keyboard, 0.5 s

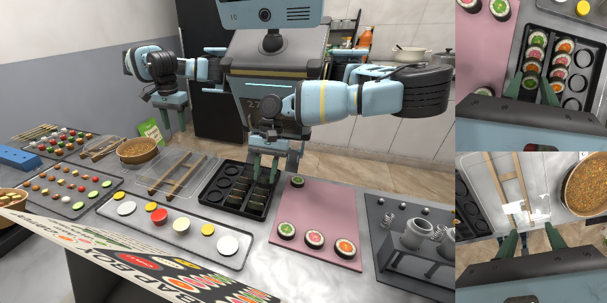R -198 320 670, 0 100 -1, -92 0 40, 56. L 90 417 498, -15 91 -38, -92 1 39, 37. Base. Camera 1273, -3 54 84, 100 5 0

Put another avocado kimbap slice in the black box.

L> f12 z12
